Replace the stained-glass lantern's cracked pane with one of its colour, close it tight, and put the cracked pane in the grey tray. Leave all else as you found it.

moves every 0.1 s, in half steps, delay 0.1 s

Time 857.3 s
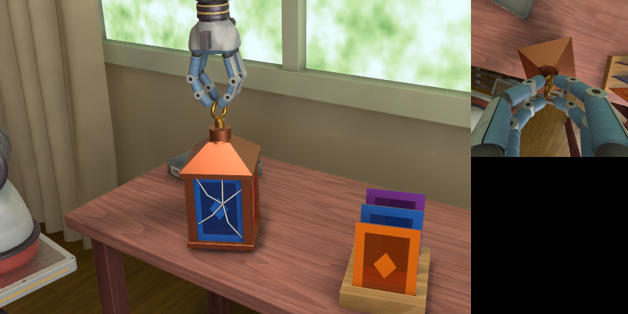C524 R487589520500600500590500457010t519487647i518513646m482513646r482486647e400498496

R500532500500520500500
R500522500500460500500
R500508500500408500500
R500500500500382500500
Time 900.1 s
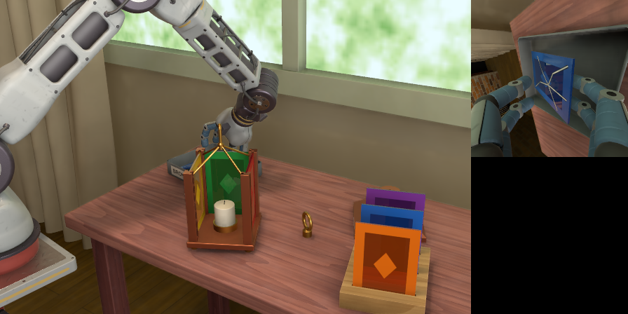C524 R482648591459579546552562441050t518467647i518534647m482534647r482467646e449533529

R498526501477500480500m500499500
R498526501477500480500i500499500
R500522500476500478500
R502518499475500477500
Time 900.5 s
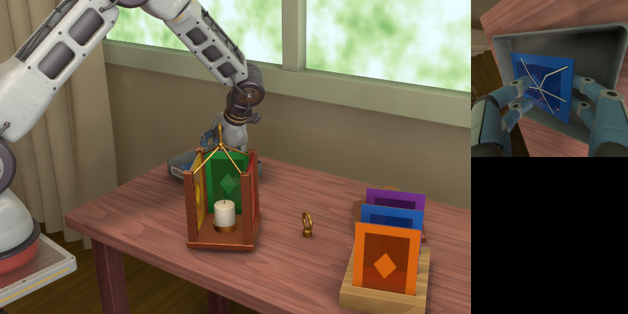C524 R482654591471590532560544433049t518467647i518533646m482533647r482467646e445532534

R504514495472500476500
R507512492472500476500
R507508492476500478500
R506506495481500482500
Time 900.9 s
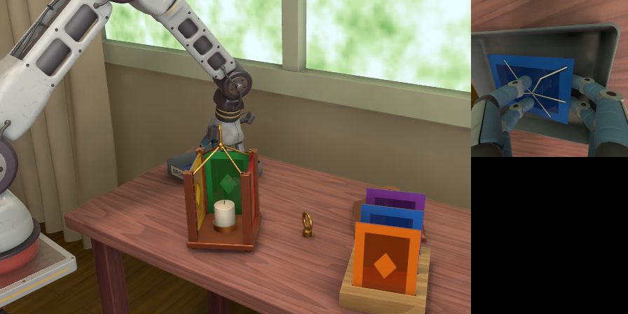C524 R484658589487598514565519427049t518467647i518532646m482533647r482467646e439530539

R503504498489500489500
Rr500501501
Rr500502502
hold
